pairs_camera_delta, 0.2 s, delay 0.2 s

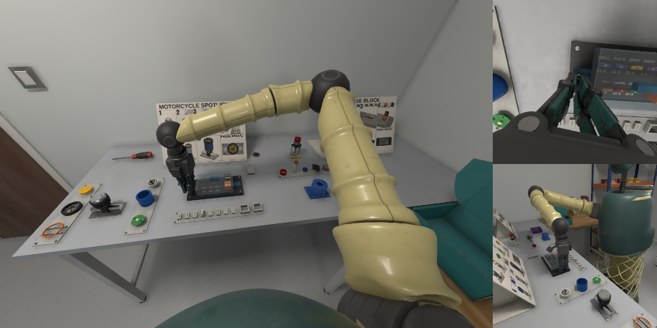R -232 88 660, 1 78 63, 100 5 -7, 8. Base. Head -20 39. Camera 533, 0 -78 -63

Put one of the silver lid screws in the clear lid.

position x=+1 y=+1 z=+2 grip=-8 | base forward=+0 left=+0 turn_left=+0.0
